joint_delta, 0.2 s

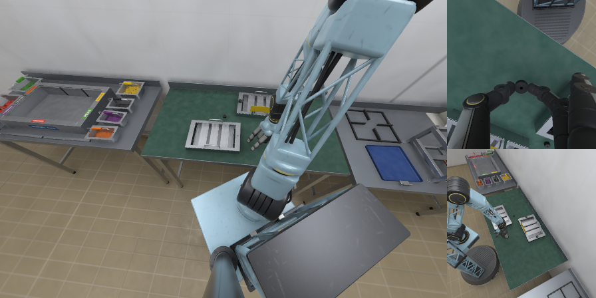R joints 57 20 14 141 -15 20 -114, 342 -280 98, -1 0 -100, 10 100 0, 21, tips 0 -24 175, 30 105 172, 0 21 177, -30 99 175. Torso joints 551. Base. Camera 1 173 837, 46 -23 -86, -44 -90 0

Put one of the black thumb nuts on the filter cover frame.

R448510531486484507500485t500508498i500502499m500489496r500500500 B500500500
